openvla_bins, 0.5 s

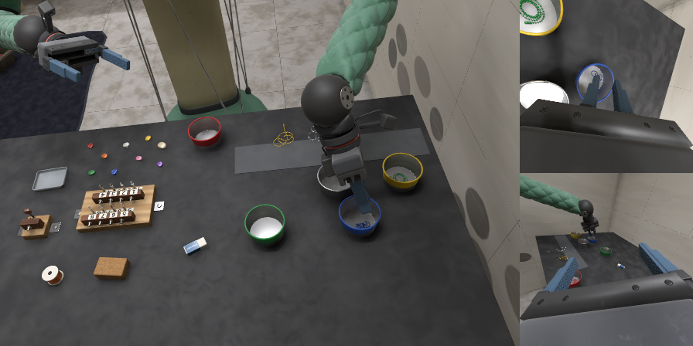R -319 -208 823, 82 44 -36, -54 39 -75, 110. L 195 55 765, 39 85 36, -14 44 -89, 24. Camera 1512, -11 -61 -78

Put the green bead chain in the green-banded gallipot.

128 128 128 128 128 128 255 172 84 148 186 94 146 79
